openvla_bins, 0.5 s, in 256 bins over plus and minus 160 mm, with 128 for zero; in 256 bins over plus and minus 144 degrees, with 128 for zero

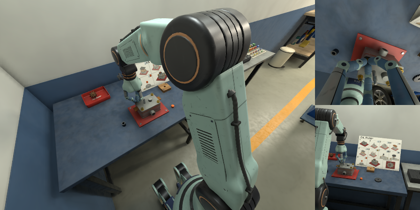R -116 -28 632, 5 67 74, 92 -32 22, 4, tips 0 -10 145, 10 4 145, -7 6 143. Camera 554, 0 -65 -76

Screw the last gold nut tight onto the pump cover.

128 128 128 131 162 165 24 128 127 130 128 129 129 126 128 130
